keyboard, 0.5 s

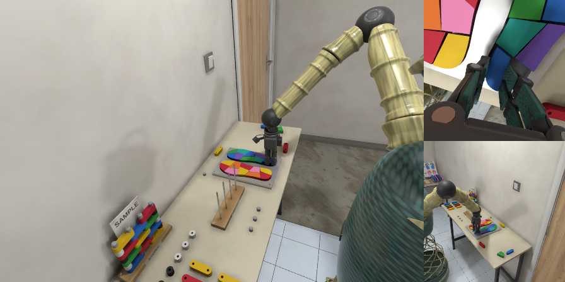R 214 681 853, 2 100 0, 34 0 94, 27. Base. Camera 730, -7 53 84, 99 12 0

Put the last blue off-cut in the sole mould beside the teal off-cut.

> a1 f6 s1 x3
